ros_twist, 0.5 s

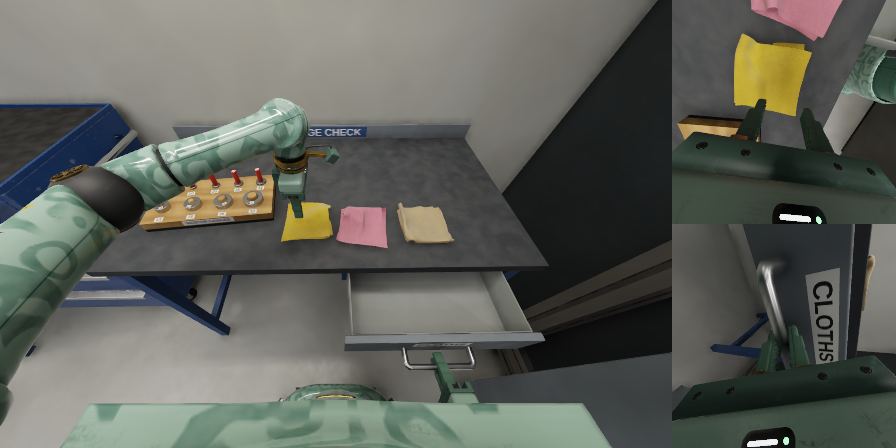R 223 -245 715, 91 0 -41, 41 0 91, 14. L 537 90 929, 0 0 -100, -100 1 0, 49. Base. Head 0 52. Camera 151 0 1343, 62 0 -79, 0 -100 0

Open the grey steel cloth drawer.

right_twist: {linear: {x: -0.025, y: -0.001, z: 0.000}, angular: {x: 0.00, y: 0.00, z: 0.00}}
right_gripper: {position: 0.000}
left_twist: {linear: {x: 0.000, y: 0.000, z: 0.000}, angular: {x: 0.00, y: 0.00, z: 0.00}}
left_gripper: {position: 0.049}
cmd_vel: {linear: {x: 0.000, y: 0.000}, angular: {z: 0.000}}
head: {pan: 0.00, tilt: 0.00}
